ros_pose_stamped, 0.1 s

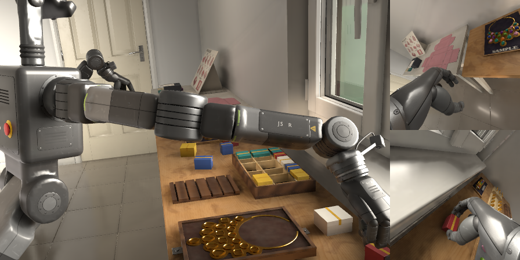R 297 -861 37, 0 0 -100, -32 -95 0, 38, tips 15 20 124, 23 73 125, 6 73 125, -9 40 64, -21 39 57. L 516 300 172, 0 0 -100, -100 0 0, 47, tips 15 -16 125, 24 -78 125, 6 -78 126, -10 -40 66, -22 -39 59. Base. Camera -340 -1070 466, 65 71 -28, 72 -69 -8
right_pose: {position: {x: 0.2975, y: -0.8612, z: 0.0374}, orientation: {x: -0.987, y: 0.161, z: -0.002, w: 0.001}}
right_gripper: {position: 0.0380}
right_thumb: {thumb_x: 0.0151, thumb_y: 0.0202, thumb_z: 0.1239}
right_index: {index_x: 0.0233, index_y: 0.0731, index_z: 0.1251}
right_middle: {middle_x: 0.0064, middle_y: 0.0732, middle_z: 0.1253}
right_ring: {ring_x: -0.0095, ring_y: 0.0400, ring_z: 0.0635}
right_little: {little_x: -0.0206, little_y: 0.0389, little_z: 0.0571}
left_pose: {position: {x: 0.5161, y: 0.3002, z: 0.1724}, orientation: {x: -0.708, y: 0.707, z: 0.001, w: 0.001}}
left_gripper: {position: 0.0473}
left_thumb: {thumb_x: 0.0149, thumb_y: -0.0158, thumb_z: 0.1247}
left_index: {index_x: 0.0239, index_y: -0.0780, index_z: 0.1255}
left_middle: {middle_x: 0.0058, middle_y: -0.0782, middle_z: 0.1258}
left_ring: {ring_x: -0.0096, ring_y: -0.0405, ring_z: 0.0656}
left_little: {little_x: -0.0215, little_y: -0.0395, little_z: 0.0591}
base: {forward: 0.0000, left: 0.0000, turn_left: 0.000}

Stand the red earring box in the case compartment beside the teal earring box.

right_pose: {position: {x: 0.2982, y: -0.8613, z: 0.0534}, orientation: {x: -0.987, y: 0.161, z: -0.002, w: 0.001}}
right_gripper: {position: 0.0227}
right_thumb: {thumb_x: 0.0159, thumb_y: 0.0287, thumb_z: 0.1232}
right_index: {index_x: 0.0234, index_y: 0.0681, index_z: 0.1244}
right_middle: {middle_x: 0.0064, middle_y: 0.0680, middle_z: 0.1244}
right_ring: {ring_x: -0.0095, ring_y: 0.0400, ring_z: 0.0605}
right_little: {little_x: -0.0206, little_y: 0.0389, little_z: 0.0541}
left_pose: {position: {x: 0.5161, y: 0.3001, z: 0.1725}, orientation: {x: -0.708, y: 0.707, z: 0.001, w: 0.001}}
left_thumb: {thumb_x: 0.0149, thumb_y: -0.0159, thumb_z: 0.1247}
left_index: {index_x: 0.0238, index_y: -0.0782, index_z: 0.1255}
left_ring: {ring_x: -0.0096, ring_y: -0.0405, ring_z: 0.0657}
left_little: {little_x: -0.0213, little_y: -0.0391, little_z: 0.0583}
base: {forward: 0.0000, left: -0.0001, turn_left: 0.000}
